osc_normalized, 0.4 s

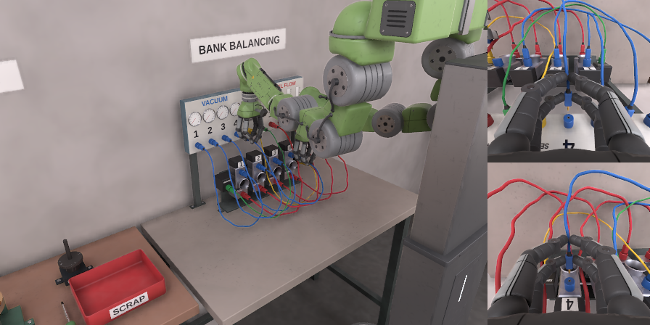R 505 -93 945, 0 0 -100, 0 100 0, 0, tips 19 -8 147, 18 9 148, -18 12 146, -18 -11 146. L 605 107 1059, 1 0 -100, 2 100 0, 0, tips 18 5 147, 18 -10 148, -18 -12 146, -18 11 146. Base. Camera -440 891 1590, 73 -52 -43, -59 -80 -3

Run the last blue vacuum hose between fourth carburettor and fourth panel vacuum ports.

[0.156, -0.002, -0.017, 0.000, 0.000, 0.000, 1.00, 0.000, 0.000, 0.000, 0.000, 0.000, 0.000, 0.000, 0.000, 0.000, 0.000, 0.000, 0.000, 0.158, 0.006, -0.016, -0.008, 0.012, 0.014, 1.00, 0.000, 0.000, 0.000, 0.000, 0.000, 0.000, 0.000, 0.000, 0.000, 0.000, 0.000, 0.000, 0.000, 0.000, 0.000]
